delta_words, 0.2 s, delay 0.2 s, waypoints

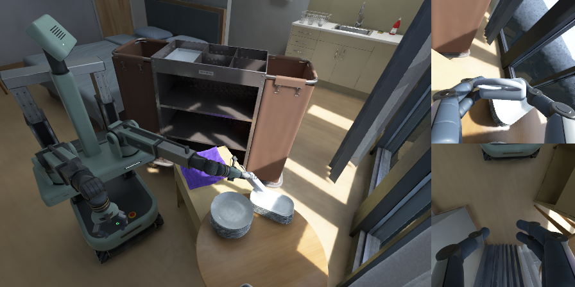R -356 845 439, 8 99 -7, 76 -1 65, 45, tips 0 -32 145, 12 30 147, -12 30 147. L 226 848 753, 84 49 24, 52 -58 -63, 60, tips 0 39 145, 12 -38 147, -12 -37 147. Camera 1594, 4 64 76, 100 -6 0

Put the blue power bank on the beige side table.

R right 0 tipaway 0 open 1t500500500i500500500m500500500 L left 10 down 1 away 12 ccw 1 tipleft 1 close 15t500467490i500527494m500527492
